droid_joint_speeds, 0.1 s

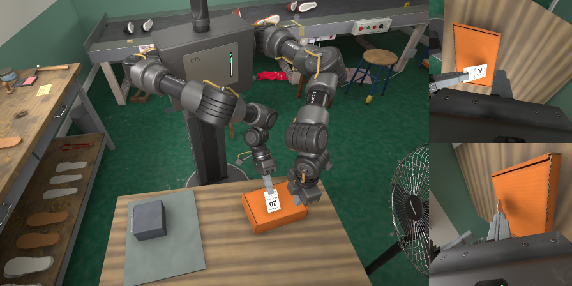R joints 95 -23 -126 93 -79 -35 129, 527 47 144, 70 -7 -71, -71 7 -70, 0. L joints 100 1 -119 61 -69 23 55, 627 88 197, 0 0 -100, 99 -11 0, 0. Torso joints 807. Base. Camera 929 -266 919, -67 20 -72, 36 93 -8

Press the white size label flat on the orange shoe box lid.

[0.00, 0.01, 0.00, 0.01, 0.01, -0.01, 0.00, 1.00, -0.01, -0.01, -0.01, -0.01, 0.00, 0.00, 0.00, 1.00, 0.000, 0.000, 0.000, 0.00]
